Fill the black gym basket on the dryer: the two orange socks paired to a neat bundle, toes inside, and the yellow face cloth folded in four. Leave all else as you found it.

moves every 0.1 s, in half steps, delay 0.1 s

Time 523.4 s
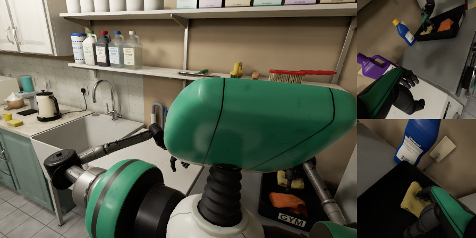C521 R638652445500600500545500589089t515494625i521598626m504599626r488600622l472599605e616616340 L505629435501600501416501446042t515482624i521424625m504425625r488424622l472423610e411593383

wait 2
R500494498i500501500
R500470498
R500438498
R497408496m500501500
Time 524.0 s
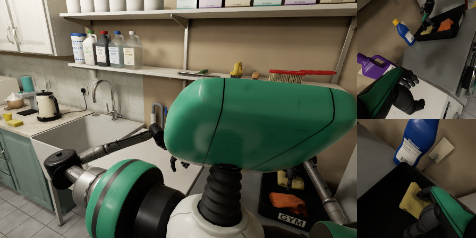C521 R638649445500600500545500589089t515494625i521599626m504598626r488600622l472599605e616616340 L505629435501600501416501446042t515482624i521424625m504425625r488424622l472423610e411593383

R494396489
R489406461
R483424434
R476450408
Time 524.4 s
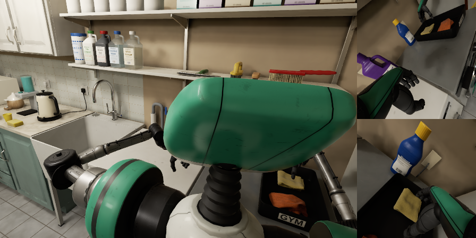C521 R636629440500600500545500589090t515494625i521599626m504599626r488600622l472599605e619611340 L505629436501600500416501446042t515482624i521424625m504425625r488424622l472423610e411593383

R472468397
R471480391e536524421
R470480393498498502500e534516419
R469480391
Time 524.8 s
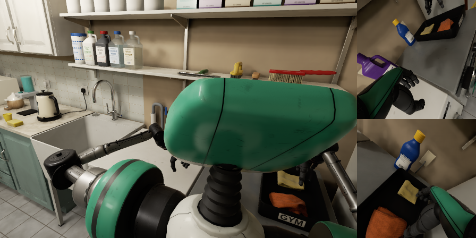C521 R631622418500600501545499589090t515494625i521599626m504599626r488600622l472599605e627616325 L505629435501600500416501446042t515482624i521424625m504425625r488424622l472423610e411593383

R467480391
R467482391498498500500
R470482393
R470480393
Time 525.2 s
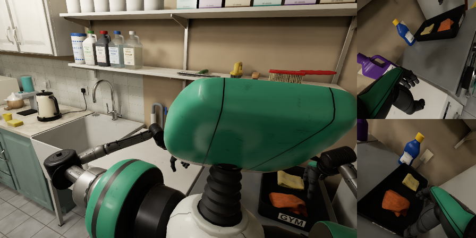C521 R624618396501600502544498590090t515494625i521599626m504599626r488600622l472599605e632618308 L505629435501600500416501446042t515482624i521424625m504425625r488424622l472423610e410593383

R470480395496498503500e522468410
R474484411e521460415
R481488432e515460429
R489494461e507472459
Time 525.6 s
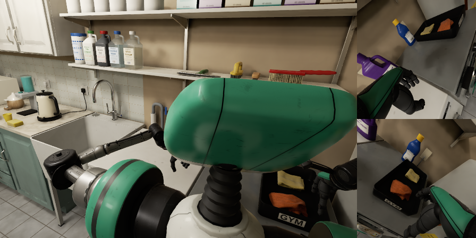C521 R619614376500600501543499590090t515494625i521599626m504599626r488600622l472599605e636614290 L505629435501600501416501446042t515482624i521424625m504425625r488424622l472423610e411593383

Re502488486
hold
hold
hold
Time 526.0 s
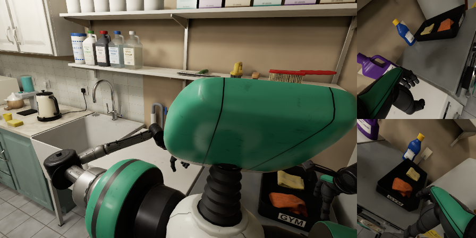C521 R618614373500600500543500590090t515494625i521599626m504599626r488600622l472599605e637610285 L505629435501600501416501446042t515482624i521424625m504425625r488424622l472423610e410593383

hold
hold
hold
hold
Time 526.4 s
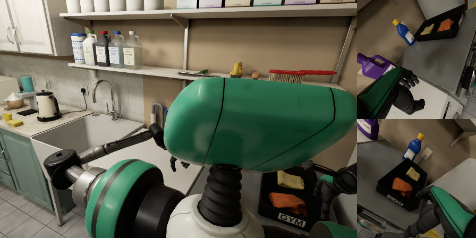C521 R618614373499600500543500590090t515494625i521599626m504599626r488600622l472599605e637610285 L505629435501600501416501446042t515482624i521424625m504425625r488424622l472423610e411593383

hold
hold
hold
